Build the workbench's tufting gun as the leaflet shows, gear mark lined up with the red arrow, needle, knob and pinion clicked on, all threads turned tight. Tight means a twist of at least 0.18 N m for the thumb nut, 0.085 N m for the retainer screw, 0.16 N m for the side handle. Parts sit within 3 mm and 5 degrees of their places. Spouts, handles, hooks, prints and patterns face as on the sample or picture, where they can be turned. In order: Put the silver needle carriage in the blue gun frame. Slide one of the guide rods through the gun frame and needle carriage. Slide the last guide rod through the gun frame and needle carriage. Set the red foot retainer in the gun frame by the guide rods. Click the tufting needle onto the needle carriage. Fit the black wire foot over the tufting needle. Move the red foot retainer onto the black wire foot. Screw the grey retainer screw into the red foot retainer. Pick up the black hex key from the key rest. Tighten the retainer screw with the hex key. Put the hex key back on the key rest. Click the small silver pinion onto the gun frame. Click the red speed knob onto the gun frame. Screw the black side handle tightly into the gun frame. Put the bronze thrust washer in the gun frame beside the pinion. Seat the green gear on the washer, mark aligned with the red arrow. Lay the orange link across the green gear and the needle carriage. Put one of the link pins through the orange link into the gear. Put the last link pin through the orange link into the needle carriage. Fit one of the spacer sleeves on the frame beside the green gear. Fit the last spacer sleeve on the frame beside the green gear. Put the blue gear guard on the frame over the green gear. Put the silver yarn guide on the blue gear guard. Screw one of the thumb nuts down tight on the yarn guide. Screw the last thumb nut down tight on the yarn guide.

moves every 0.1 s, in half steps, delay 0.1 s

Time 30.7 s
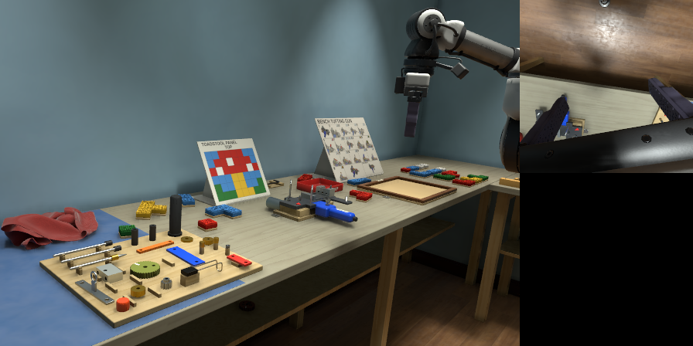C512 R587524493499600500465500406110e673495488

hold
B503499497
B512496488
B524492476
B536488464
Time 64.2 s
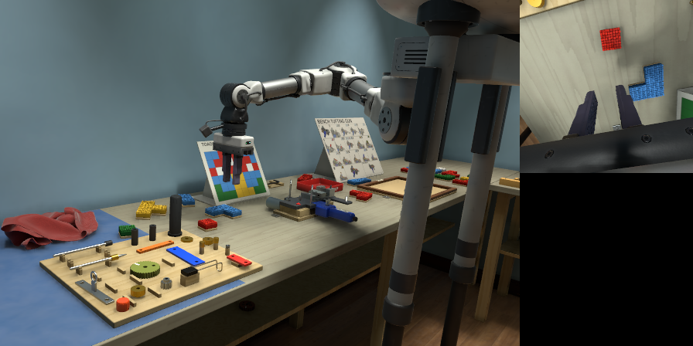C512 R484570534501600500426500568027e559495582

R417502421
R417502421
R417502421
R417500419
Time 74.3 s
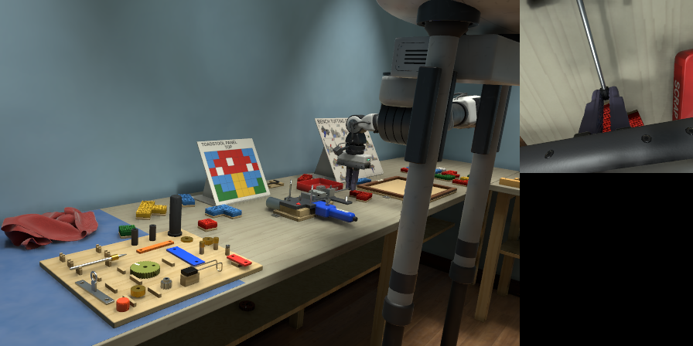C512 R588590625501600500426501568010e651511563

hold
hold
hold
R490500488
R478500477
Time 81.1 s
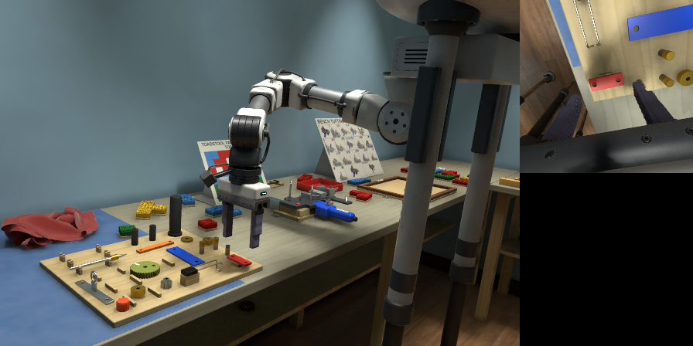C512 R497585467500600499427501568071e516504553

R500536500
R500546500502500500500
R500544500
R500534498
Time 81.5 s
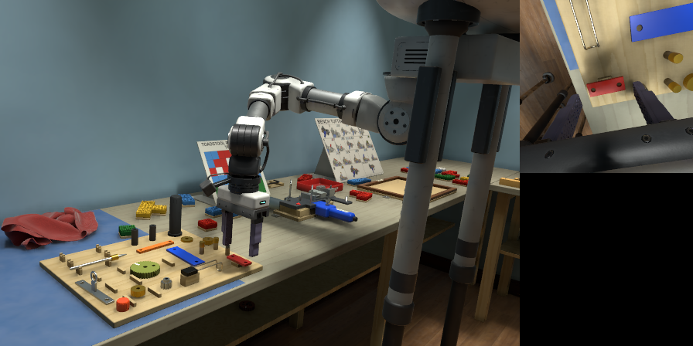C512 R496591467500600500427500568071e515507552

R500524500
hold
R500504500
hold
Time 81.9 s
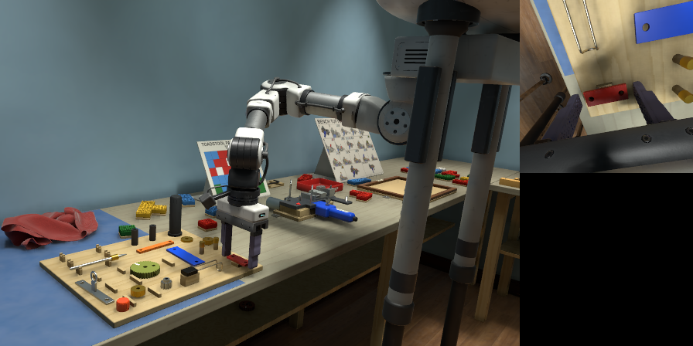C512 R497596467500600500426500568071e514510551

R500500500500500500460
R500500500500500500460
R500500500500500500460
R500500500500500500460
R500500500500500500490
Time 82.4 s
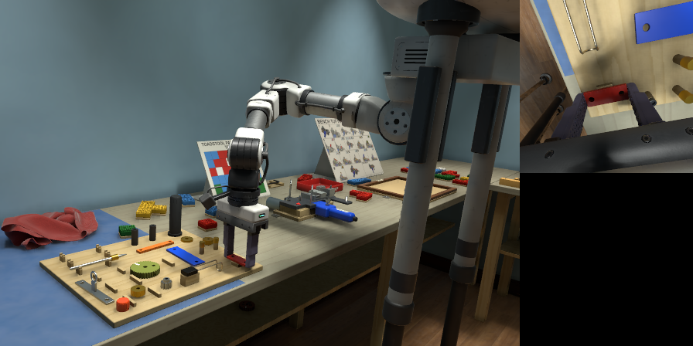C512 R497597467500600500426500568055e514510551

R500500500500500500490
R500500500500500500490
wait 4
R500478500
R500454502
R501430513
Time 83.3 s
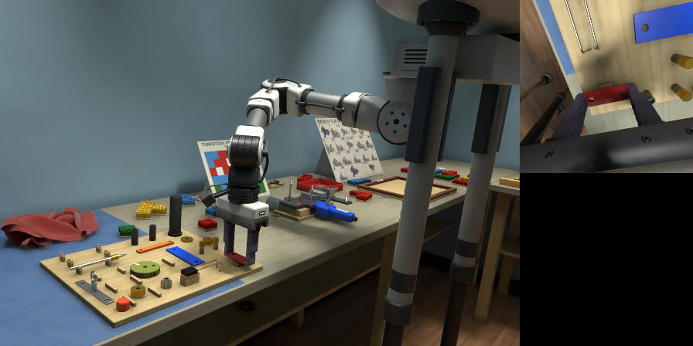C512 R496594467500600500426500568055e514510552

R507420526
R511432554
R516454579
R519474600
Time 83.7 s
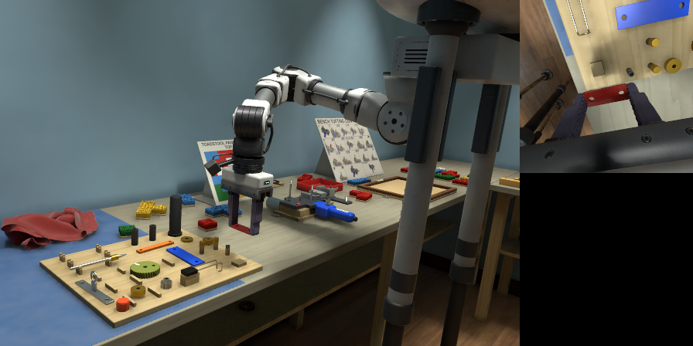C512 R498580474499600500426500568055e520501558

R521486613
R524492616
R528494617
R530494615
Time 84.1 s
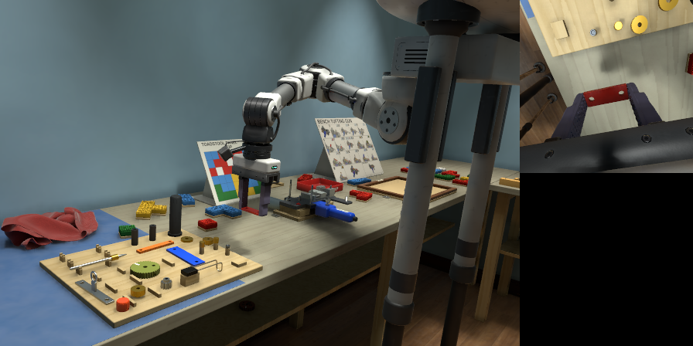C512 R503577497500600500426500568055e541497574

R533494614
R537494612
R539492613
R543492612
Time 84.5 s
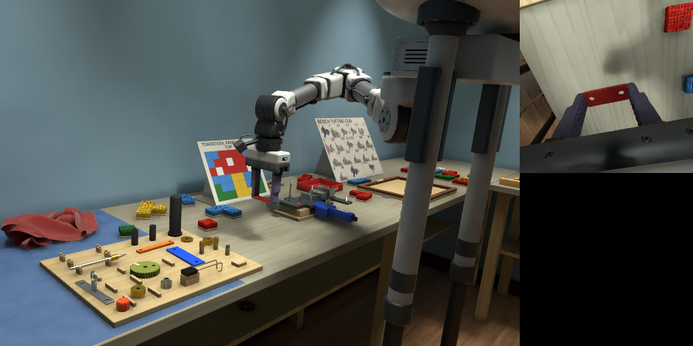C512 R510575520500600500426500568055e567496584

R546492608
R548494607
R550492607e623508492
R553492606e616508484
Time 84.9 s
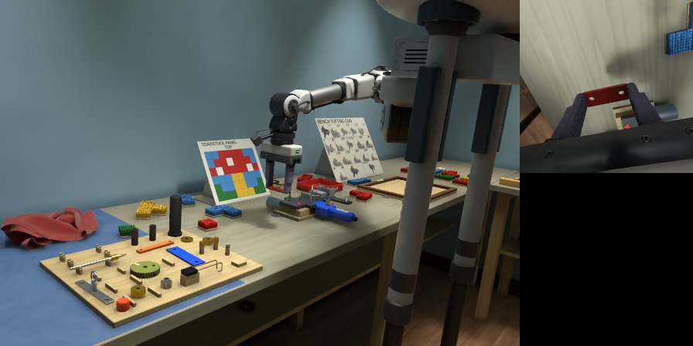C512 R520574543500600500426500568055e594495586

R557492604
R560492603
R562492601
R564494600
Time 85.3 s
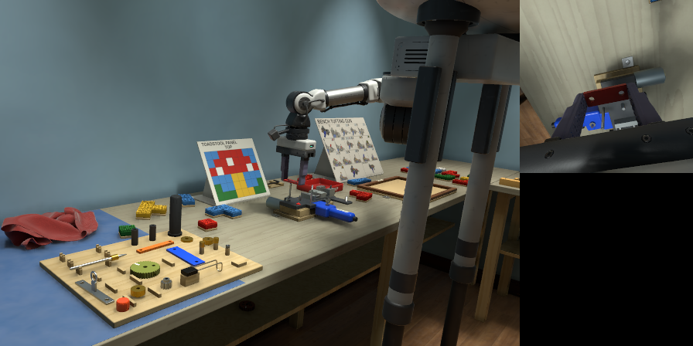C512 R532572564500600500427500568055e617497581

R565494596
R561498587
R553506575
R538526553
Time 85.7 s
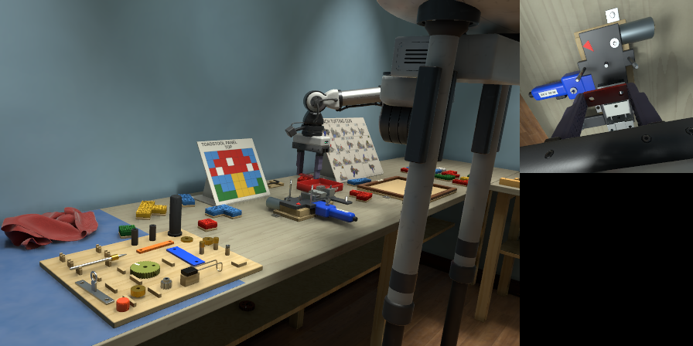C512 R545571583500600500427500568055e633497574

R523542534
R511542515
R503530505
R498514500
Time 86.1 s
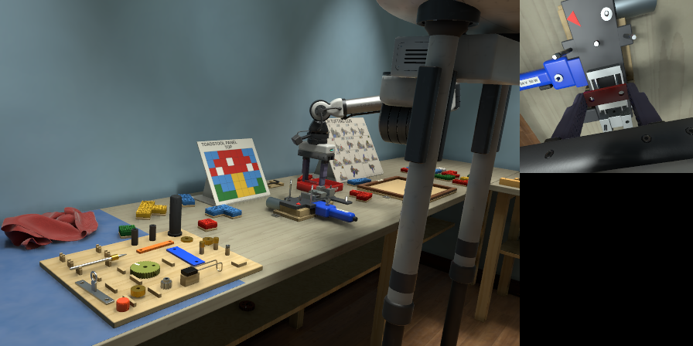C512 R549579589500600500427500568055e637501572

hold
R500500500
hold
R500502500
R500514500
R500526500
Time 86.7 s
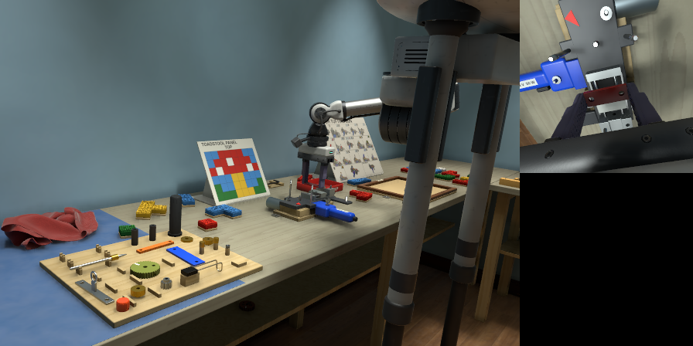C512 R549580589500600501426500568055e636502573

R500528500
R500524500
R500520500
R500516500
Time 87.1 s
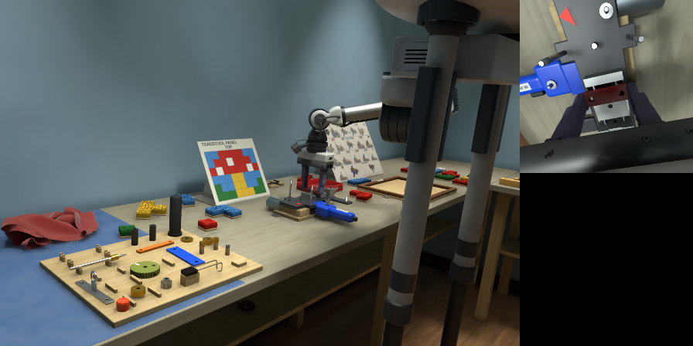C512 R549585589500600500426500568055e636505574

hold
hold
hold
hold
R500500500500500500510
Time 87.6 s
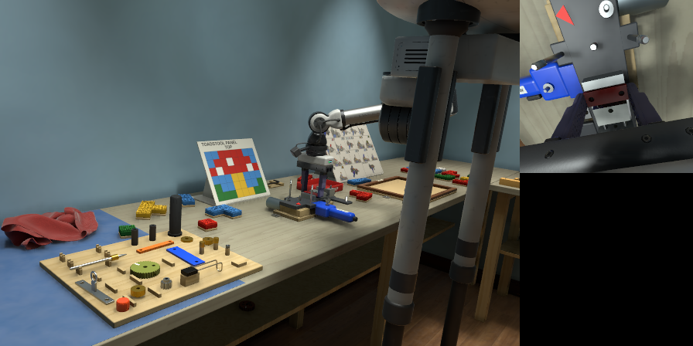C512 R549587589500600501426500568055e636506574

R500500500500500500509
hold
hold
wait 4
R500480500
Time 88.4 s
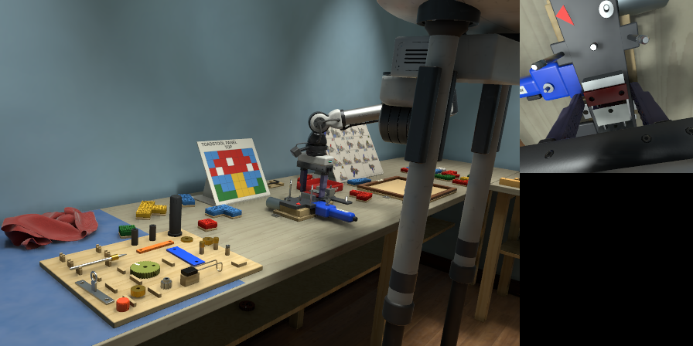C512 R549587589500600501426500568064e636506574

R498458498
R492436490
R482428480498500500460
R467438462498500500460
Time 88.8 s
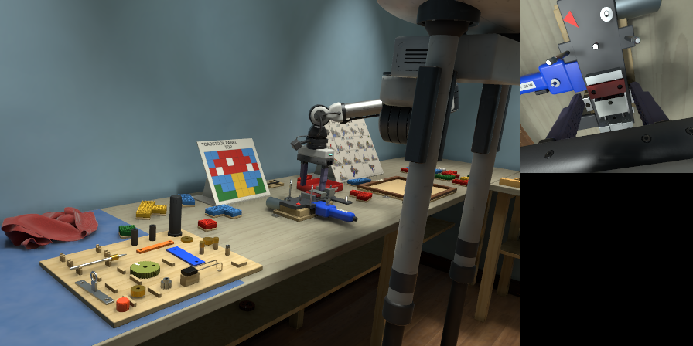C512 R548580588500600501427500568064e636502573

R453460445500500500460
R438480427
R428494419500500500469
R425500414
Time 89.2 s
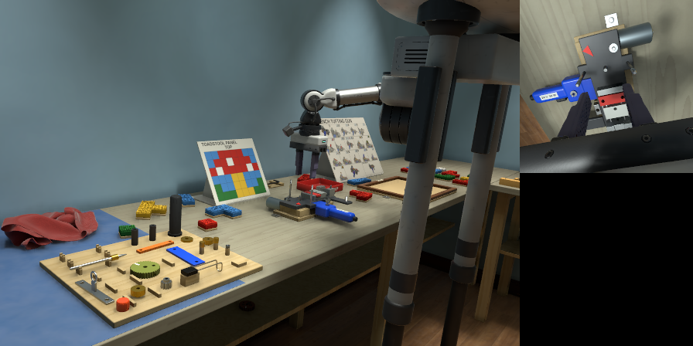C512 R539570578500600501427500568037e629496576

R425502414
R427500413
R427500413e394504526
R425500414
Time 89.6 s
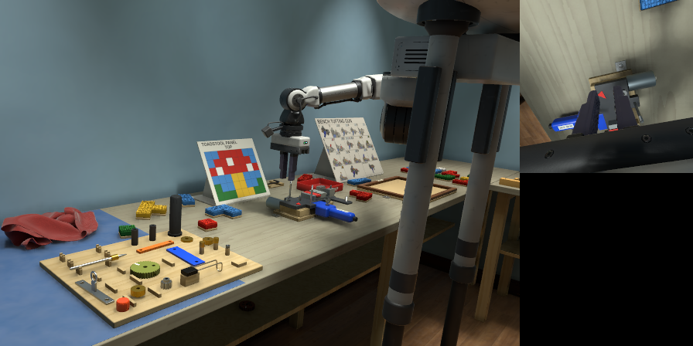C512 R524570560500600500427500568021e610494583

R425500414
R425500414
R426500414
R425500414
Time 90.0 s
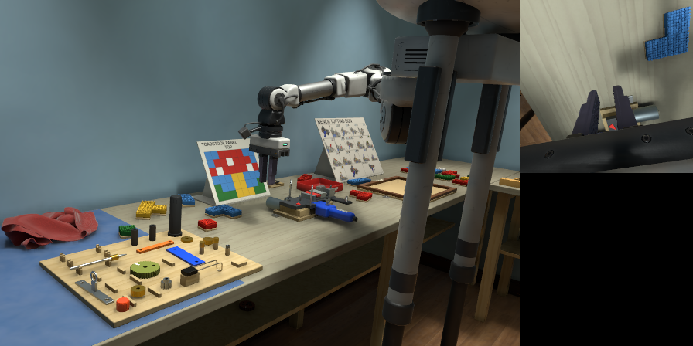C512 R508570543500600500427500568021e586494586

R425500414
R425500414
R426500414
R426500414
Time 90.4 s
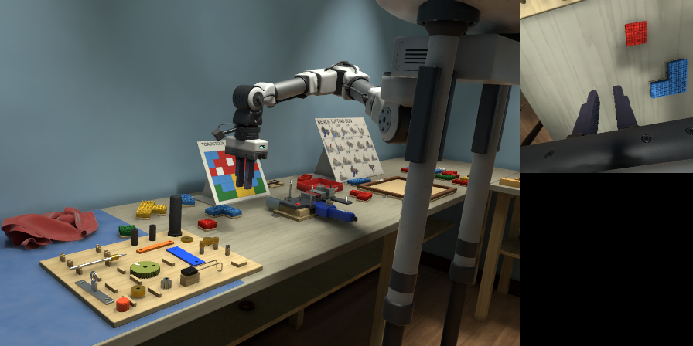C512 R493571525500600500427500568021e561494582

R425500414
R425500412
R425500412
R425500414
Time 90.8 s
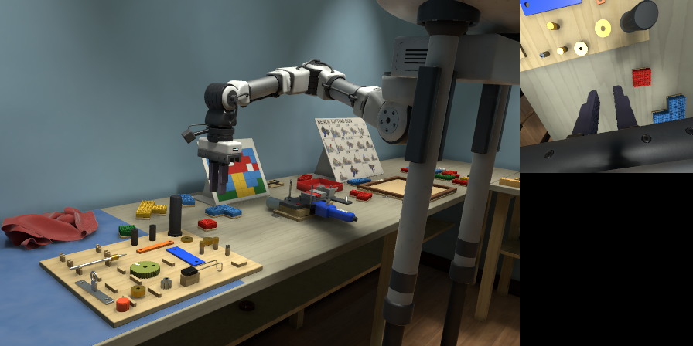C512 R477571507500600500427500568021e539496572

R425500414
R425500414
R425500414
R425500414
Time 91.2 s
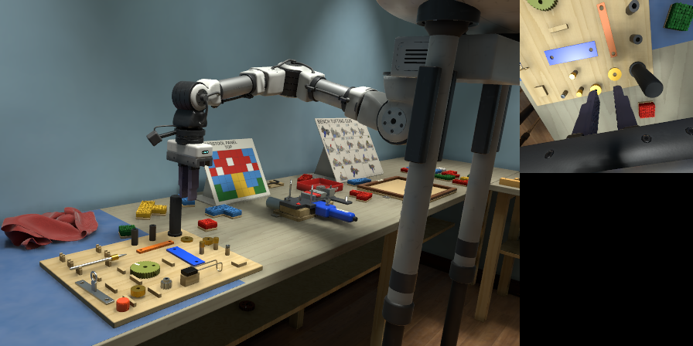C512 R462571490501600500427500568021e521498557

R426500414
R426502414
R430506419
R439524432
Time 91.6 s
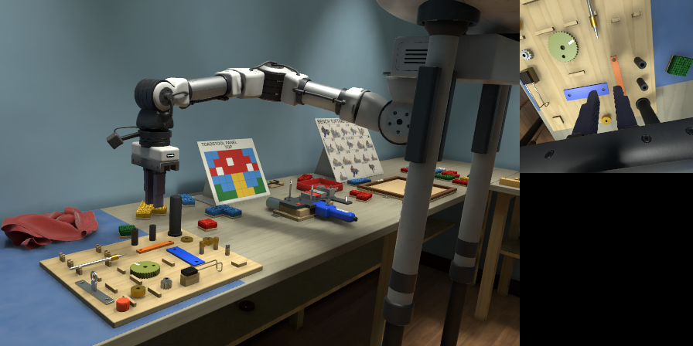C512 R447571472501600500427500568021e507501538

R454542449
R470556469
R485560484
R495548497
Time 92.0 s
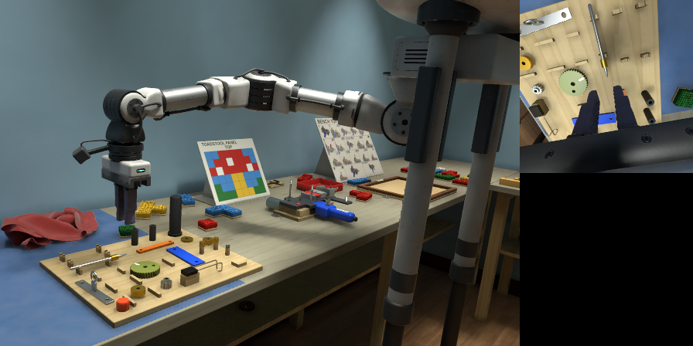C512 R437578461501600501427500568021e501507524

R498532502
R500514500
hold
hold
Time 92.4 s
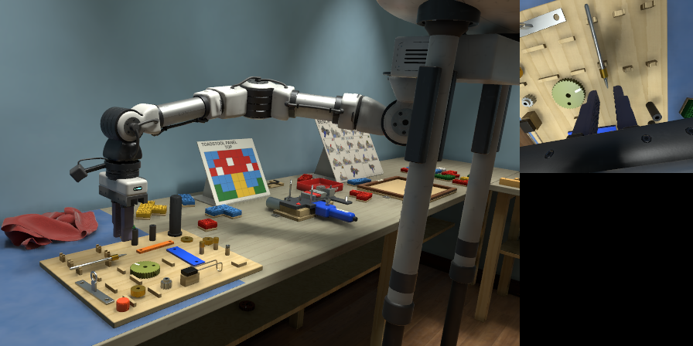C512 R436586460500600501427500568021e500511523

hold
R498518502
R498536502
R500548502
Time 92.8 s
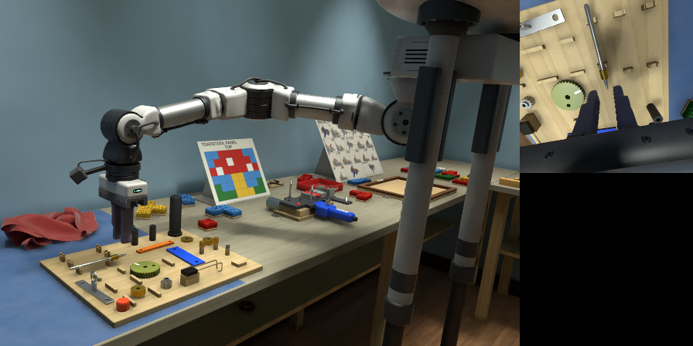C512 R436588460500600501427500568021e500512523

R500544502
R500536500
R500524498
hold
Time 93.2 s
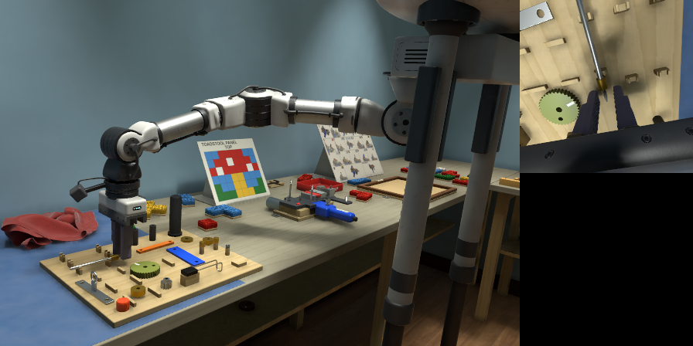C512 R436596461500600501427500568021e499517522

R500504500
hold
R500500500500500500479
hold
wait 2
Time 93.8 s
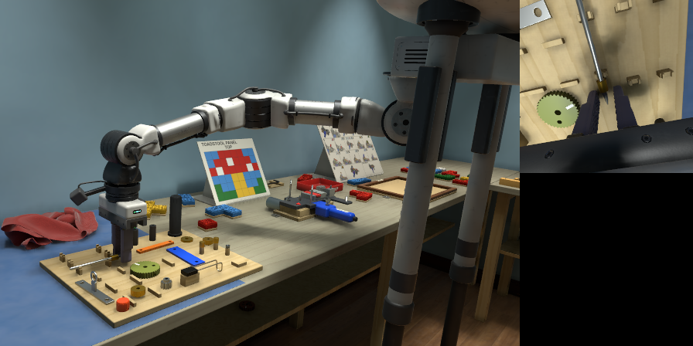C512 R436597460500600501427500568020e499517522

hold
hold
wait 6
R500480500
R502456500
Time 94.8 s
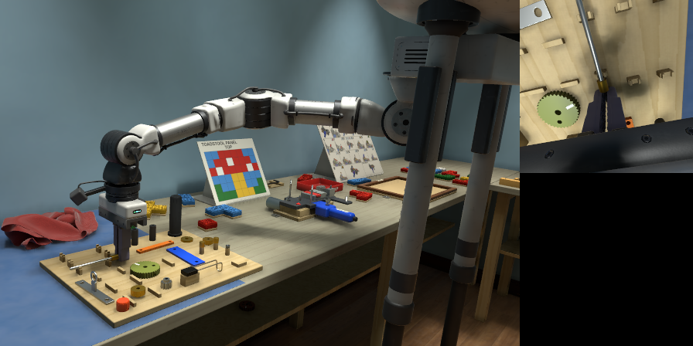C512 R436597460500600501427500568005e499517522

R507432508
R517422518
R531430535
R548448553
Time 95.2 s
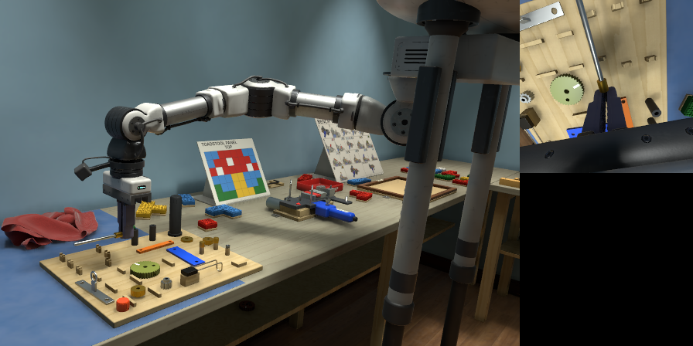C512 R438583463500600501427499568005e501511525

R560470570
R570486583
R575494586
R575494586
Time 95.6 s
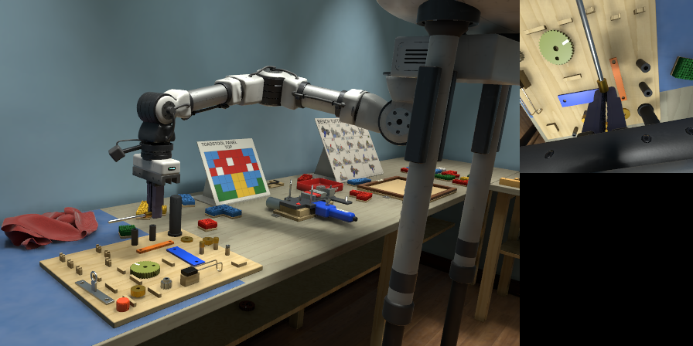C512 R451578477499600500427499568005e509504542

R575492586
R575492588
R575494588
R575494588
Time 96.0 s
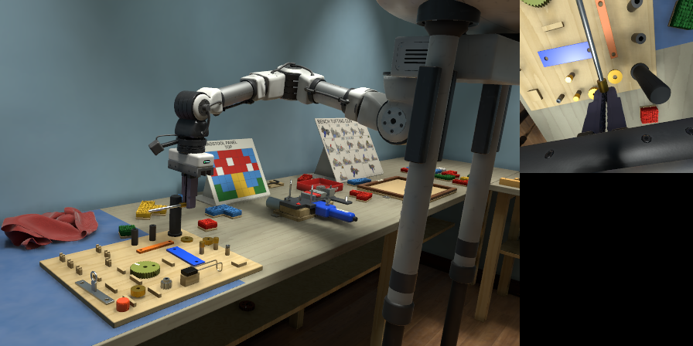C512 R466576495499600500427499568005e523499560

R575494586
R575492586
R575492586
R575494586
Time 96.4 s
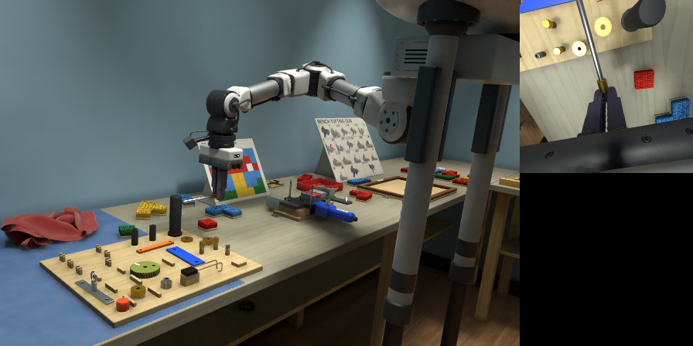C512 R482574512499600500427500568005e542496574

R575494586e611496545
R574492586
R574492586
R575492586
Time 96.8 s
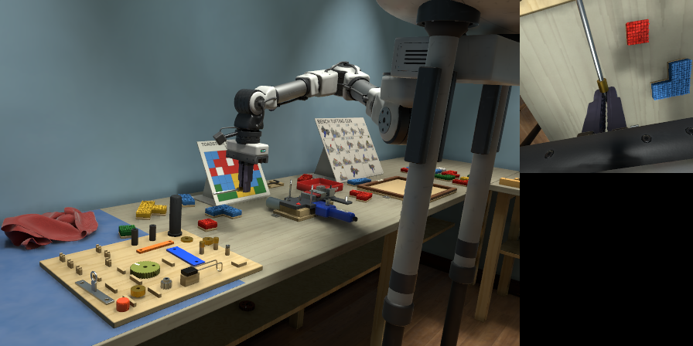C512 R497573530500600500427500568005e565495583

R575492586
R575492586
R574492586
R574492586
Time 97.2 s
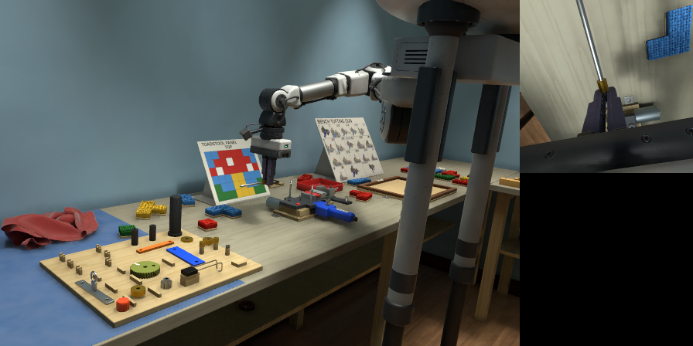C512 R513571547500600500427500568005e590493586

R574492586
R575494586
R574494586
R574492586
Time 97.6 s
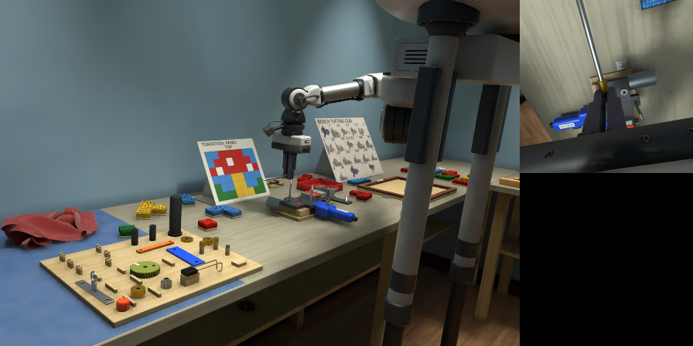C512 R528570565500600500427500568005e613493582

R574492586
R575492586
R574492586
R574492586
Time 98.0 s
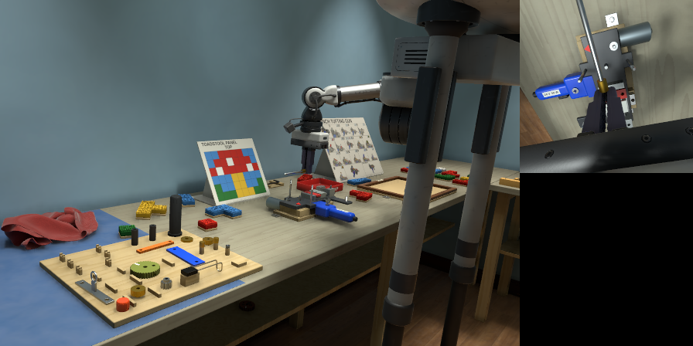C512 R544568582500600500427500568005e631494574

R572492583
R570496581
R560510570
R549528558
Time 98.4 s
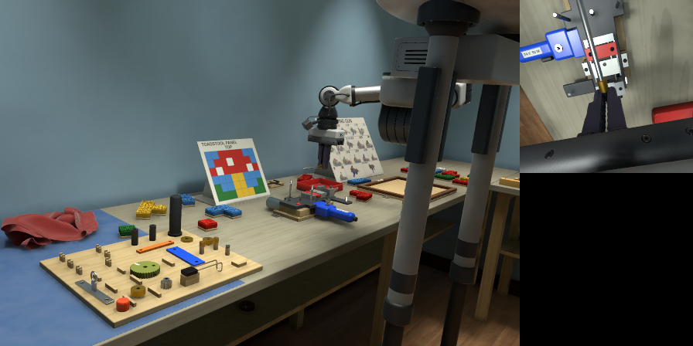C512 R559567599500600500427500568005e642496567

R533546538
R518554520
R507546508
R502530502
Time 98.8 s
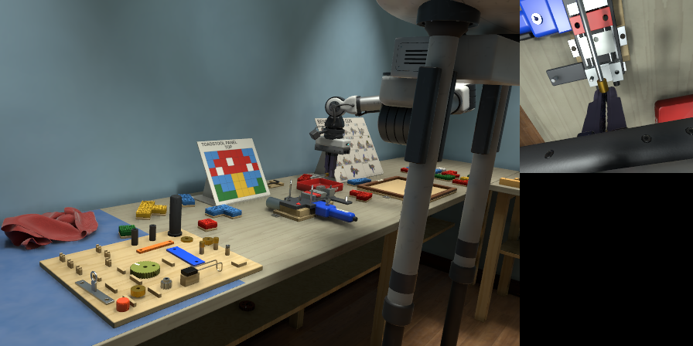C512 R565576606501600500427500568005e645501566

R500514500
hold
hold
hold
R513500515
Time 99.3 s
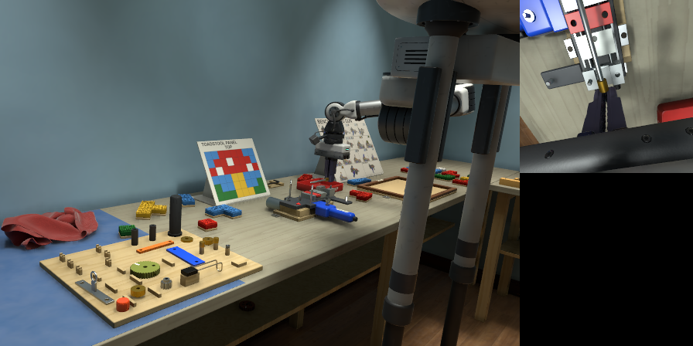C512 R565579606500600500427500568005e645503567

R530502533
R549506556
R561508568
R568508574
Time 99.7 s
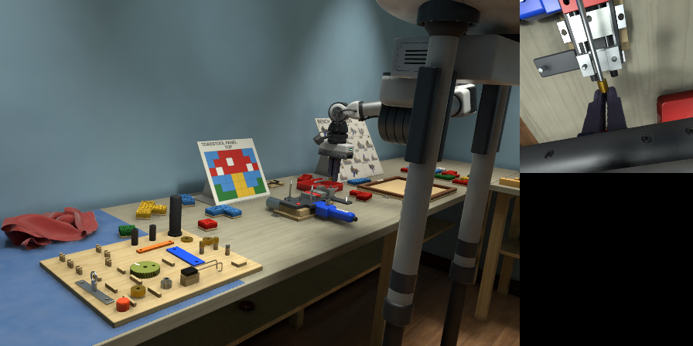C512 R570580612501600500427500568005e646504565

R564508571
R555512559
R540518543
R521532525
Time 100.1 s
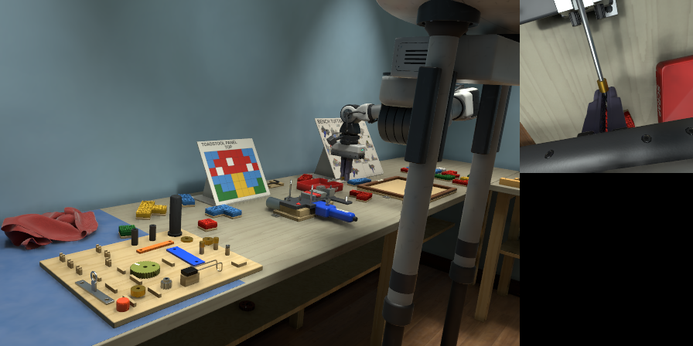C512 R583582626500600500427500568005e648506564

R506542510
R495538495
R488524487
R485510483
